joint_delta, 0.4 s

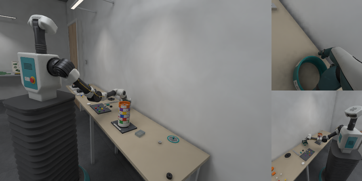R joints 38 9 52 3 -54 6, 639 -334 36, 0 -1 -100, 98 -17 0, 96, tips 16 -19 121, 22 114 121, 4 113 125, -10 40 66, -21 39 60. Torso joints 405. Base. Camera -595 -936 609, 90 36 -26, 39 -92 7

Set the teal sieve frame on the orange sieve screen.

R502498478498522500500t499500500i500501500m500500500r500500500l500500499 B500500500
